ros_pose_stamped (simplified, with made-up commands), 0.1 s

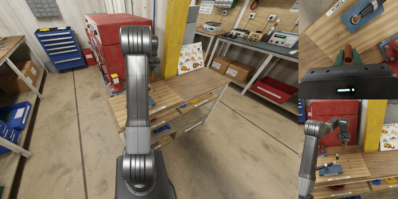R 647 -164 1089, 0 0 -100, 17 99 0, 25. Camera -86 -15 1524, 72 -12 -69, -17 -99 0
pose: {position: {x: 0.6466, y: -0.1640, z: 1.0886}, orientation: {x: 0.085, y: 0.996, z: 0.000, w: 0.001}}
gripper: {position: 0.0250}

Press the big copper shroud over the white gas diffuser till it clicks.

pose: {position: {x: 0.6183, y: -0.1489, z: 1.1266}, orientation: {x: 0.085, y: 0.996, z: 0.001, w: -0.001}}
gripper: {position: 0.0000}
